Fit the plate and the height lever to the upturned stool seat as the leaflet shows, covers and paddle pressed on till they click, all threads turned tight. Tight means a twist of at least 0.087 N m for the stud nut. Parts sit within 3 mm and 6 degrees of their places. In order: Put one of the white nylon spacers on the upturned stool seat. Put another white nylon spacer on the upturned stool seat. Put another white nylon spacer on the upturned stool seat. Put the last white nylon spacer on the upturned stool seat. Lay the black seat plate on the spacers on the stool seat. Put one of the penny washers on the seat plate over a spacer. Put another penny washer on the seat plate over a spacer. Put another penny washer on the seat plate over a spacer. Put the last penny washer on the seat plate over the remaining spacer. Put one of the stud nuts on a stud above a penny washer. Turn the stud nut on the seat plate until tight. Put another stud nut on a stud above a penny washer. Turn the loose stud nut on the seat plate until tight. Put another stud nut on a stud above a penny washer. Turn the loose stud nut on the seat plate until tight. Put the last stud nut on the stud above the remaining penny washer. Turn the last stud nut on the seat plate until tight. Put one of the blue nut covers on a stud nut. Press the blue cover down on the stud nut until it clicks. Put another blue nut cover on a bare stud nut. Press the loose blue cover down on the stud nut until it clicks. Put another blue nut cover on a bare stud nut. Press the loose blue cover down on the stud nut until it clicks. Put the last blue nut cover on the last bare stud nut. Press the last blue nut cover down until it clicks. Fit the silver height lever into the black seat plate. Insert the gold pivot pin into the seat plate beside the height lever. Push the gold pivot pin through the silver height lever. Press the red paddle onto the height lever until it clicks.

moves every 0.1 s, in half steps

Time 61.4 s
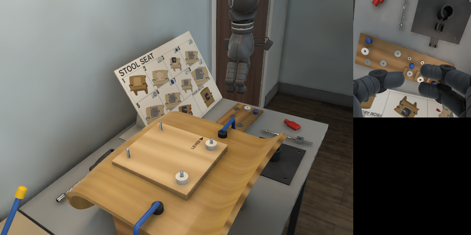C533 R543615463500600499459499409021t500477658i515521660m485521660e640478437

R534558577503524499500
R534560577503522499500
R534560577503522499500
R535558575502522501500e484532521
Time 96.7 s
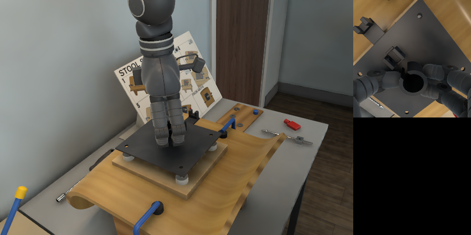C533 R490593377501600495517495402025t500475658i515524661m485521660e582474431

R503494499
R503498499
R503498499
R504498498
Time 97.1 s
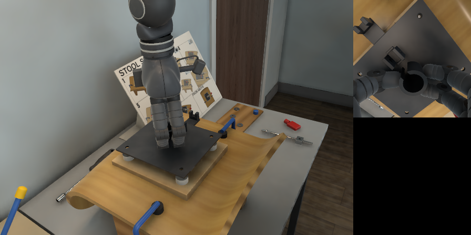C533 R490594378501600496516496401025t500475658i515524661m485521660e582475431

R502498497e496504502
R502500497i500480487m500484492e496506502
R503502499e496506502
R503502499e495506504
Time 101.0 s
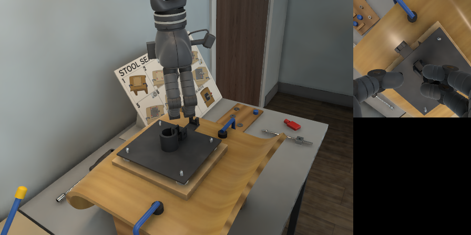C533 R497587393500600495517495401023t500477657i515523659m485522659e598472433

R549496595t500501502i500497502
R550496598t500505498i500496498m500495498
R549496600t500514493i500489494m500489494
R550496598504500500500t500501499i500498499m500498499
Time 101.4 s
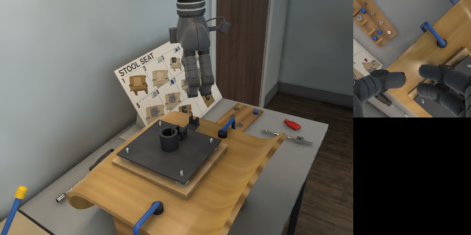C533 R507587414500600495517495402012t500482656i515517658m485516658e613471434

R548498597t500496503i500503503m500504503
R548504597m500506504
R544528588
R540554578
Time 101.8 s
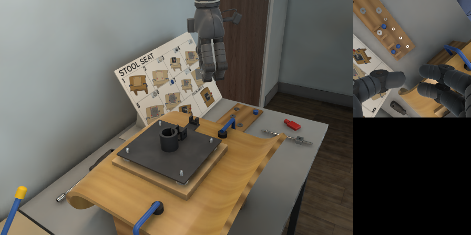C533 R517590435500600496517496401018t500479658i515519660m485519660e624471434

R538568575i500501500m500501500
R536570574504500500500
R537570572
R538570570
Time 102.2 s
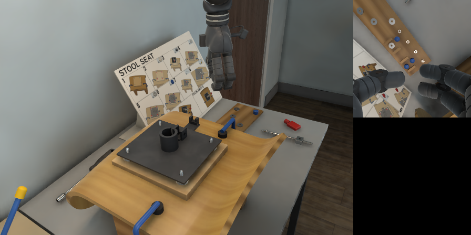C533 R525605452500600497517497401019t500478659i515520660m485520660e627476437

R536570569
R535570571
R535570571504500500500
R535570571
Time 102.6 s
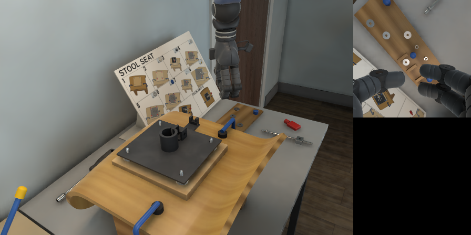C533 R532620466500600498517498401019t500478659i515520660m485520660e627482441

R535570568
R534570566
R530564556
R525556549
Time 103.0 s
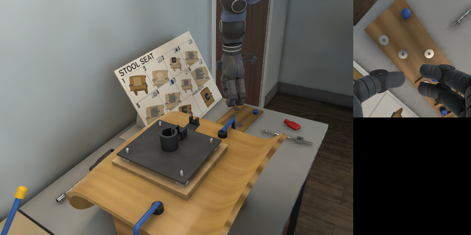C533 R540637482500600498517498401019t500478659i515520660m485520660e625489445

R518542533
R512534519
R507516508
R502502501
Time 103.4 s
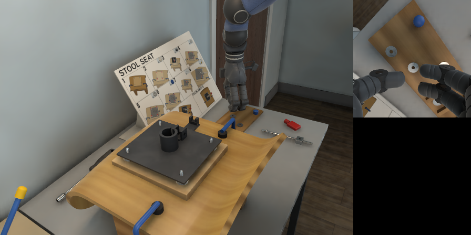C533 R542645488500600499517499401019t500478659i515520660m485520660e623492446

hold
hold
R501498498
hold
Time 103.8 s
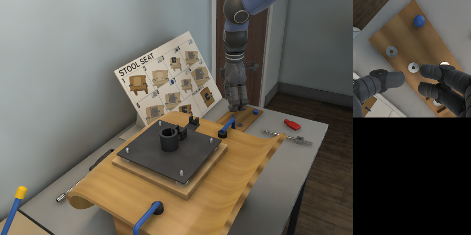C533 R542645488500600499517499401019t500478659i515520660m485520660e623492446

hold
hold
R499496497
R497496498
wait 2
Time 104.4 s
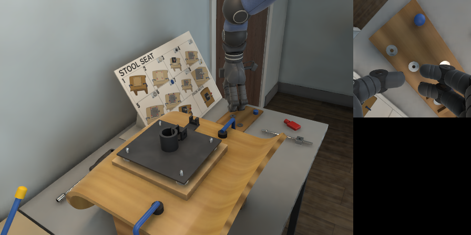C533 R542645488500600499517499401019t500478659i515520660m485520660e623492447

hold
R502514497502500501500
R503532495
R501540494
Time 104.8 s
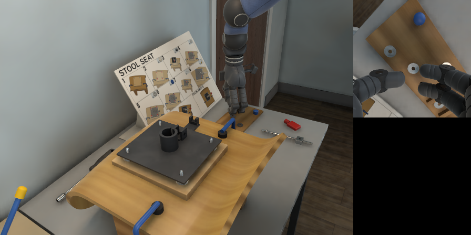C533 R542649487500600500517500401019t500478659i515520660m485520660e622494447

R500538496
R502528497
R504518498
R501508498
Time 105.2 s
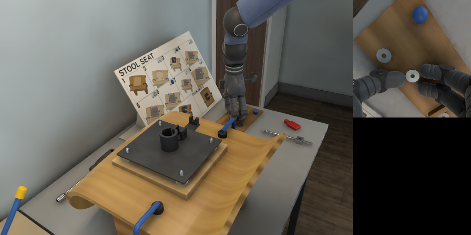C533 R542656487500600500517500401019t500478658i515520660m485520660e620497449

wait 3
R500500500
hold
Rt500500501
hold
hold
Rt500505500i500495500m500495500
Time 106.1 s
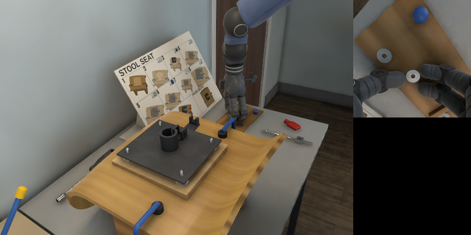C533 R542656487500600500517500401018t500479658i515520660m485520660e620498449

hold
Ri500495500
Rt500503500i500495500m500496500
Rm500496501
Rt500498500i500501500m500501500
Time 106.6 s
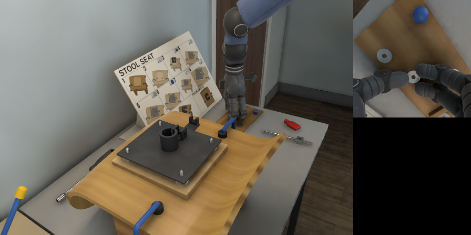C533 R542655487500600500517500401009t500483659i515514660m485515660e620498449

R499500497t500500499i500499499m500499499
Rt500502498i500498499m500498499
R499492497
R500478496t500503499
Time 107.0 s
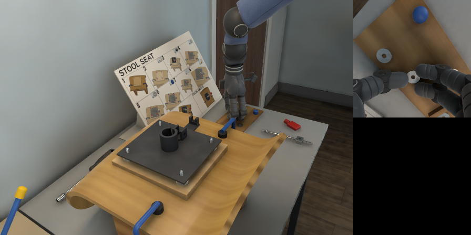C533 R542656487500600500517500401009t500483658i515514660m485514659e620497449

R497462489i500497499m500497499
R495448476
R491436463t500503499
R487428451
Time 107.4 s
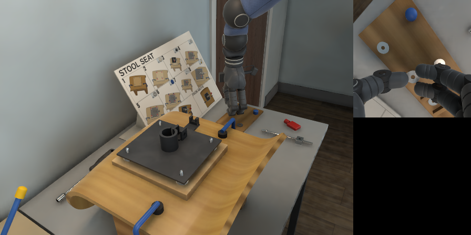C533 R541647484500600500517500401008t500483658i515514660m485514660e623491446

R483424442e514476487
R480420435
R481418433
R482416432
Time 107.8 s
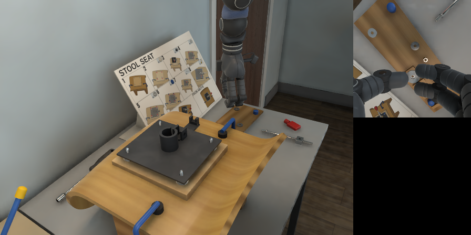C533 R537631471500600501517501401008t500483659i515514660m485514660e628483442

R481418433
R479418432
R479420432
R478422430
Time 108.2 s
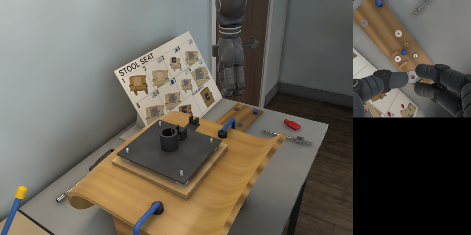C533 R532611455500600501517501401008t500483659i515514660m485514660e631476437

R478426425
R478432423
R476436417
R475442412
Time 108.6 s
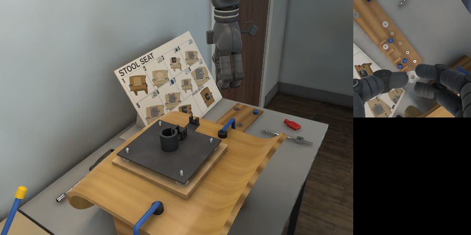C533 R527597439500600501517501401008t500483659i515514660m485514660e631470433

R472452408500500500500
R471462405
R471474402498500499500
R470486400
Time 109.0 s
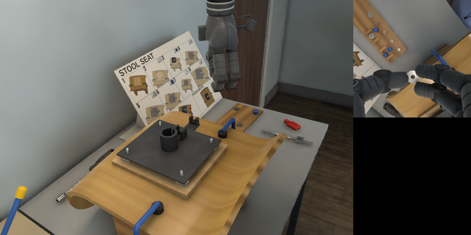C533 R521588419500600502517502401008t500483659i515514660m485514660e625467431

R470498400
R471510398
R473516399
R472518401
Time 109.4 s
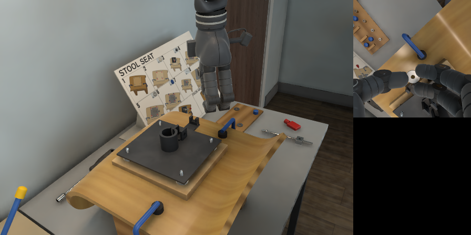C533 R515589400500600501517501401008t500483659i515514660m485514660e612469433

R474518409
R478516423
R485518441
R492522461
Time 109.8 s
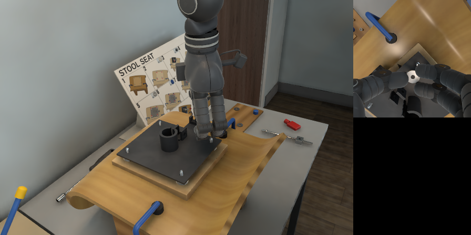C533 R509594382500600501517501401008t500483659i515514660m485514660e597472433

R499518478
R501508491
hold
hold
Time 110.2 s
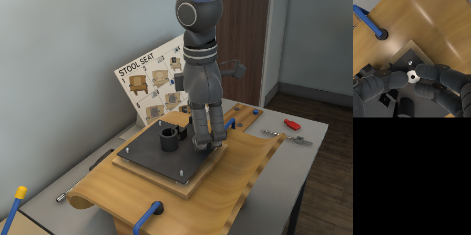C533 R508597378500600501517500401008t500483659i515514660m485514660e595474434

hold
hold
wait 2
R505498499
hold
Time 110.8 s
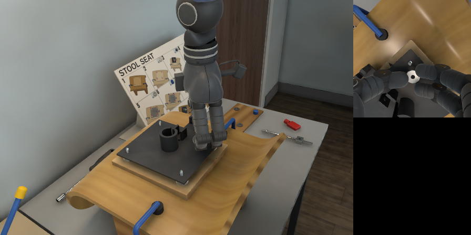C533 R508597378500600500517500401008t500483659i515514660m485514660e595474434

hold
hold
R511498504
R520500509
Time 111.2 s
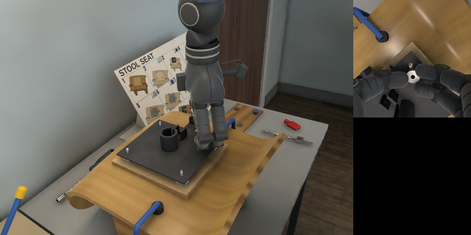C533 R510598379500600500517500401008t500483659i515514660m485514660e596474434

R523500508
R519498506
R510500503
R504502500
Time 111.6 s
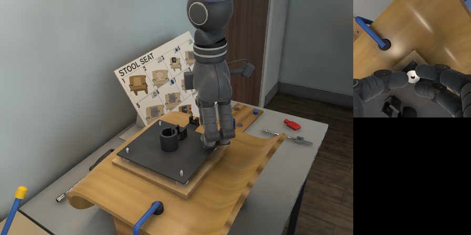C533 R512598380500600500517500401008t500483659i515514660m485514660e600475435

R501504498
R504504498
R504504498
R503504499
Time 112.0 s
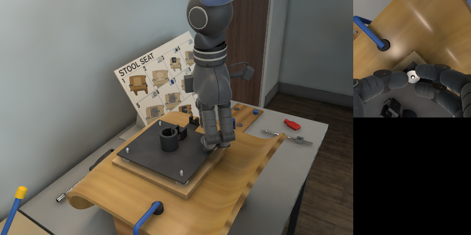C533 R512600380500600500517500401008t500483659i515514660m485514660e599475435

R501504498
R502504497
hold
hold
hold
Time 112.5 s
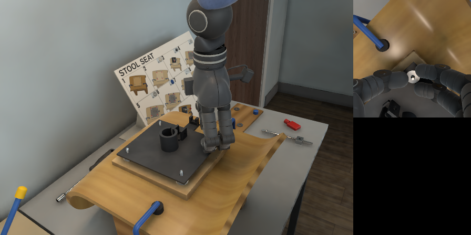C533 R512601380500600500517500401008t500483659i515514660m485514660e598476436

Rt500502499i500499500m500499500
Rt500500499i500499500m500499500
R503496499t500498500i500502500m500502500
Rt500497500i500503500m500503500
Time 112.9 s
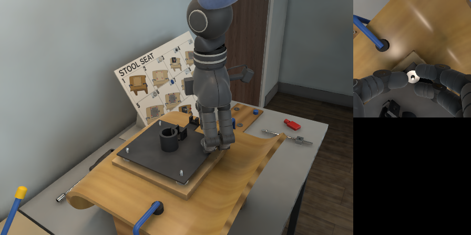C533 R512601380500600500517500401009t500483658i515514660m485514660e598476436

Rt500495500i500506500m500506500
Rt500497500
hold
hold
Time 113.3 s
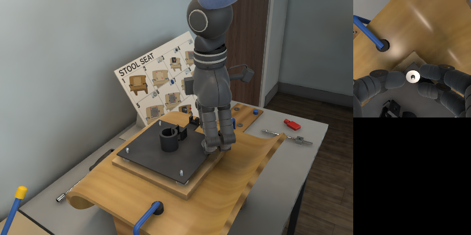C533 R512601380500600500517500401019t500478658i515520660m485520660e598476436

R503488499
R504472505
R509464521
R518470545
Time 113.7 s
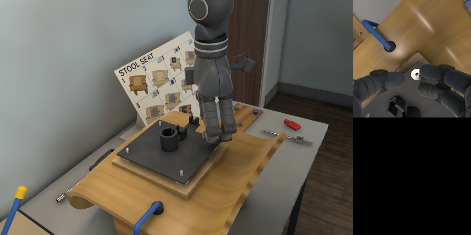C533 R513596384500600500517500401019t500478658i515520660m485520660e602474435

R524480571
R529490590
R531496599e566490497
R532498601e561488494
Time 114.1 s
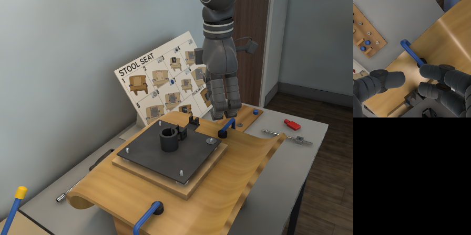C533 R518594400500600500517500401019t500478658i515520660m485520660e617472435

R533498604e557490493
R534502602
R534508602
R532516601
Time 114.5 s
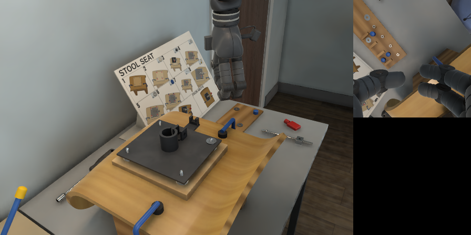C533 R526596426500600500517500401019t500478658i515520660m485520660e629471433

R530524600
R530530600
R530536596
R530542593502500501500
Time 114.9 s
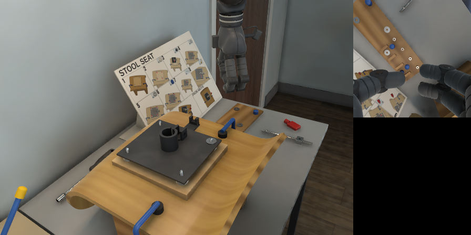C533 R533604448500600499517499401019t500478658i515520660m485520660e633472434

R529548590
R527552589
R526556587
R524558583
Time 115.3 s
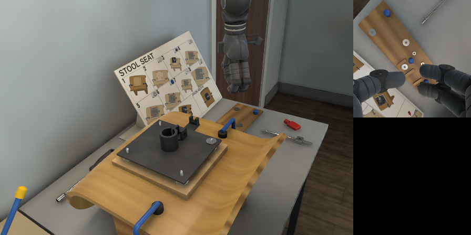C533 R538615465500600499517499401019t500478658i515520660m485520660e633477437

R524562583
R524564583
R523562580
R523562580
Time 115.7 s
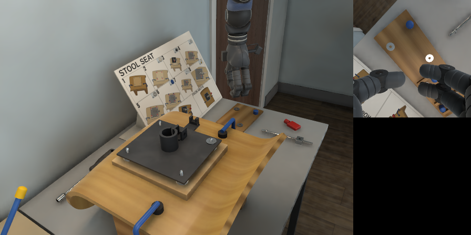C533 R544630486500600499517499401019t500478658i515520660m485520660e630484442

R523558573
R520552562
R514546545
R507540525
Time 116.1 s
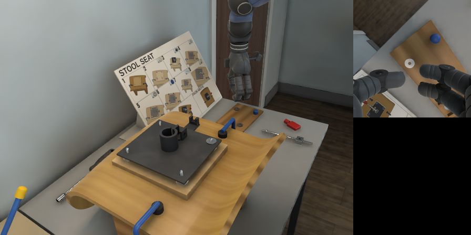C533 R548642498500600499517499401019t500478658i515520660m485520660e626491446

R501528510
hold
R501498498
hold
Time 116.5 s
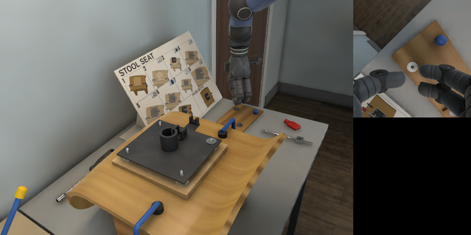C533 R548645499500600500517500401019t500478658i515520660m485520660e625493447

hold
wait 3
R498496499
R497496498
hold
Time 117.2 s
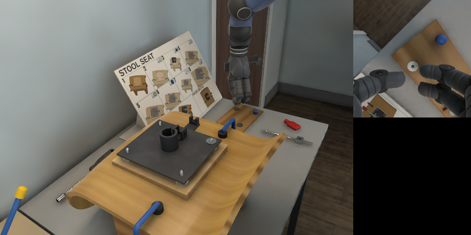C533 R548645499500600500517500401019t500478658i515520660m485520660e624493447

hold
hold
R503514499
R503532499
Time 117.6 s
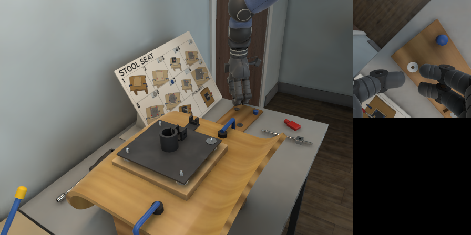C533 R548647499500600500517500401019t500478658i515520660m485520660e624494447

R501540498
R502536497
R502528497
R501518498
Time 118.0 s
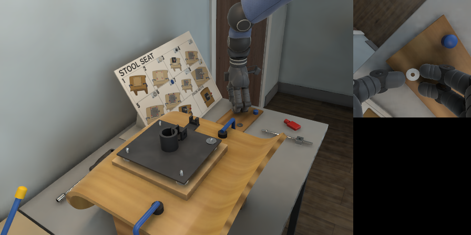C533 R548654499500600500517500401019t500478658i515520660m485520660e622498449

R501508498
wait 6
Rm500500501
Rt500500501
Ri500501501
hold
hold
hold
hold
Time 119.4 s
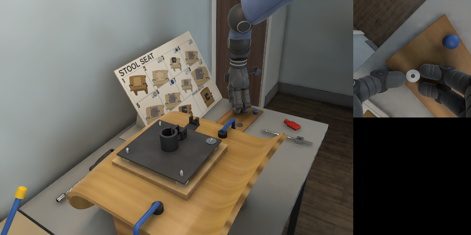C533 R548655499500600500517500401019t500479659i515520660m485520660e621499449

hold
Ri500501500
Ri500501500
Ri500501500
Rt500505500i500495500m500495500
hold
Ri500495500m500495500
Rt500503500i500495500m500495500
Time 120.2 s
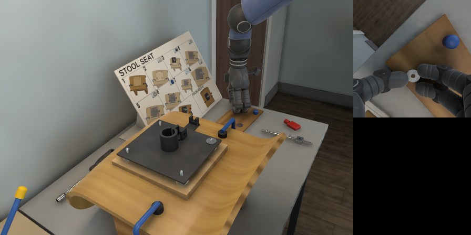C533 R548656499500600500517500401011t500483659i515517660m485516660e621499449

Rt500503500i500495500m500495500
Rt500499500i500499500m500499500
Rt500501499i500499499m500499499
Rt500503497i500498498m500498498
R501496498t500503498
R501482498t500504498i500497499m500497499
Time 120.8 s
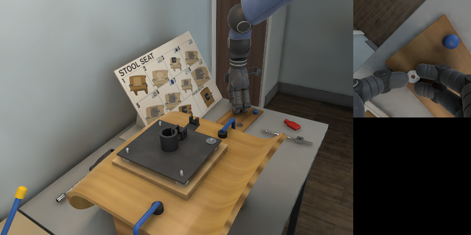C533 R548656499500600500517500401008t500483658i515515660m485514660e621499449

R501462498e505496499
R502442497
R501426498
R501412498
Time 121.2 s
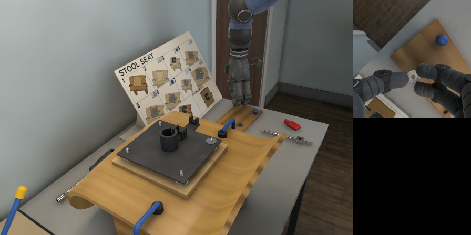C533 R548645499500600501517501401008t500483658i515515660m485514660e625493447

R499400497
R500394500
R501388498
R499388495
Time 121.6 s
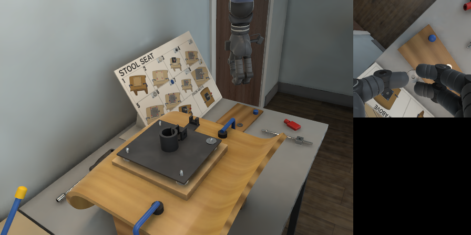C533 R548623499500600501517501401008t500483658i515515660m485514660e629481440

R495392488e502462476
R490398473
R485404454
R477416436498500499500
